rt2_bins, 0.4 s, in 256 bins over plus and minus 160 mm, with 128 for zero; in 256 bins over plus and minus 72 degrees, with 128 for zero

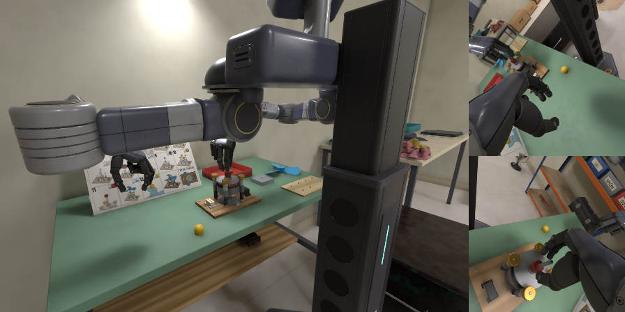R 317 68 148, 0 1 -100, -57 82 1, 31, tips 15 24 125, 24 69 126, 7 70 126, -10 41 64, -21 39 56. L 320 386 152, 1 0 -100, 35 94 0, 40, tips 15 -19 124, 24 -74 125, 7 -74 125, -10 -40 66, -22 -39 59. Base. Camera -312 503 388, 78 -58 -26, -60 -80 -2

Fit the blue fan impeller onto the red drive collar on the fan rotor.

0 132 115 155 128 128 121 113 128 119 128 128 137 128 129 137 128 128 128 129 128 128 129 128 128 128 128 128 128 149 128 128 128 128 128 128 128 128 128 128 128 128 128 128 128 128 128 128
